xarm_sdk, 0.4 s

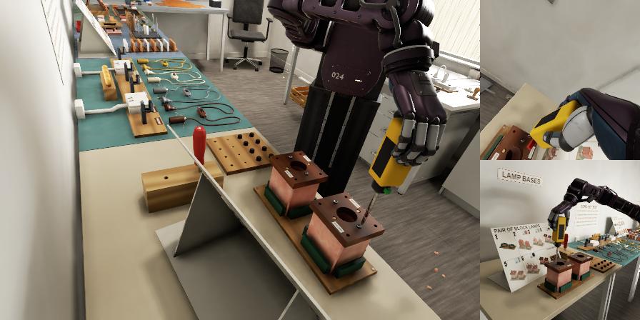R 589 127 303, 2 -3 -100, 77 64 -1, 36, tips 17 16 104, 17 64 106, 3 63 105, -11 62 102, -23 60 92. Base. Camera 1044 30 519, -77 -29 -57, -41 90 10
arm.set_servo_cartesian([589.0, 126.9, 302.7, -179.7, 1.9, 130.0])
arm.set_gripper_position(377)
arm.move_thumb(17.3, 15.6, 104.4)
arm.move_index(16.8, 64.5, 105.6)
arm.move_middle(3.4, 63.5, 105.3)
arm.move_ring(-10.8, 62.0, 101.9)
arm.move_little(-23.5, 59.6, 91.7)
base.move(0.0, 0.0, 0.0)

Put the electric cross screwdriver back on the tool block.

arm.set_servo_cartesian([582.1, 106.8, 323.4, -179.6, 1.8, 130.5])
arm.set_gripper_position(217)
arm.move_thumb(13.4, 44.3, 95.4)
arm.move_index(16.7, 47.4, 101.8)
arm.move_middle(4.5, 54.1, 102.5)
arm.move_ring(-9.7, 57.3, 101.0)
arm.move_little(-23.4, 59.5, 91.6)
base.move(0.0, -0.1, 0.0)
